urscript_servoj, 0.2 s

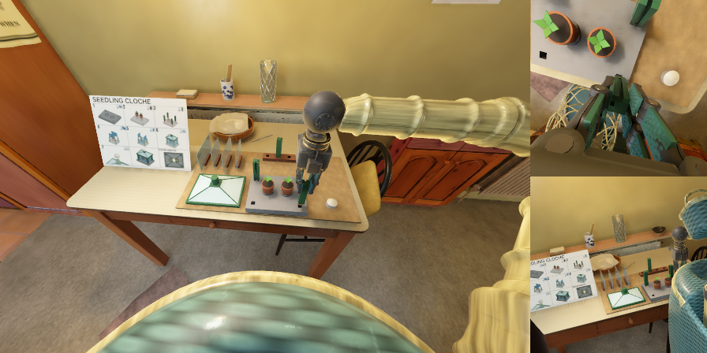R joints 107 45 89 132 106 90 -93, 503 -83 911, 0 0 -100, 1 -100 0, 21. Torso joints 470. Camera 130 7 1319, 69 7 -72, 9 -100 0
servoj([1.8650, 0.7794, 1.5572, 2.3123, 1.8525, 1.5701, -1.6232])
rq_move(207)
set_torso([0.470])

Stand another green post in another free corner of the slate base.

servoj([1.8589, 0.7813, 1.5498, 2.3178, 1.8417, 1.5636, -1.6210])
rq_move(254)
